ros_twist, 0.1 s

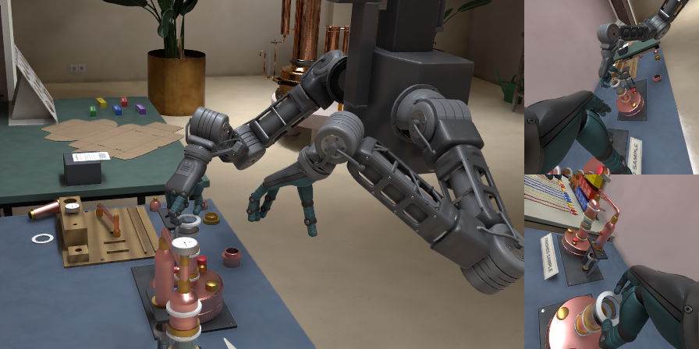R 516 31 228, -2 -4 -100, 77 64 -4, 32, tips 16 14 110, 16 78 109, 6 45 64, -10 43 56. L 390 299 332, 0 -1 -100, -58 82 0, 96, tips 15 12 123, 21 -106 124, 4 -106 125, -13 -107 122. Base. Camera 839 1360 851, -33 -88 -35, -94 33 5

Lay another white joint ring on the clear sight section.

right_twist: {linear: {x: 0.001, y: 0.003, z: -0.031}, angular: {x: 0.04, y: -0.01, z: 0.00}}
right_gripper: {position: 0.017}
right_thumb: {thumb_x: 0.000, thumb_y: 0.000, thumb_z: 0.000}
right_index: {index_x: 0.000, index_y: 0.000, index_z: 0.000}
right_middle: {middle_x: 0.000, middle_y: 0.000, middle_z: 0.000}
right_ring: {ring_x: 0.000, ring_y: 0.000, ring_z: 0.000}
left_twist: {linear: {x: 0.000, y: 0.000, z: 0.000}, angular: {x: 0.00, y: 0.00, z: 0.00}}
left_gripper: {position: 0.096}
left_thumb: {thumb_x: 0.000, thumb_y: 0.000, thumb_z: 0.000}
left_index: {index_x: 0.000, index_y: 0.000, index_z: 0.000}
left_middle: {middle_x: 0.000, middle_y: 0.000, middle_z: 0.000}
left_ring: {ring_x: 0.000, ring_y: 0.000, ring_z: 0.000}
cmd_vel: {linear: {x: 0.000, y: 0.000}, angular: {z: 0.00}}
